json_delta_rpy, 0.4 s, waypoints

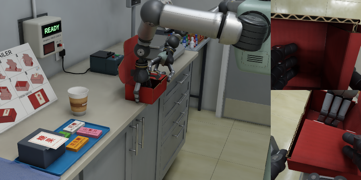R 531 -121 978, -1 82 -58, 92 23 31, 89, tips 0 -55 145, 23 51 147, 0 52 146, -23 -22 97. L 553 59 921, 0 0 -100, -4 100 0, 60, tips 0 39 145, 23 -38 146, 0 -38 147, -23 -38 147. Base. Camera -88 1514 1598, 39 -84 -37, -90 -43 2

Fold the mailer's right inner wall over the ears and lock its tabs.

{"right": {"position": {"x": 1.1, "y": 4.1, "z": -6.5}, "rotation": {"roll": -16.1, "pitch": 3.4, "yaw": -1.8}, "grip": 0.65, "thumb": {"thumb_x": 0.0, "thumb_y": 1.9, "thumb_z": 0.1}, "index": {"index_x": 0.0, "index_y": 0.1, "index_z": 0.2}, "middle": {"middle_x": 0.0, "middle_y": -5.7, "middle_z": 1.9}, "ring": {"ring_x": 0.0, "ring_y": 0.3, "ring_z": -0.2}}, "left": {"position": {"x": -1.1, "y": 0.6, "z": -7.0}, "rotation": {"roll": 1.1, "pitch": 0.5, "yaw": 0.1}, "grip": 0.51, "thumb": {"thumb_x": 0.0, "thumb_y": 0.6, "thumb_z": -0.2}, "index": {"index_x": 0.0, "index_y": -3.4, "index_z": 0.5}, "middle": {"middle_x": 0.0, "middle_y": -3.7, "middle_z": 0.6}, "ring": {"ring_x": 0.0, "ring_y": -3.0, "ring_z": 1.2}}}
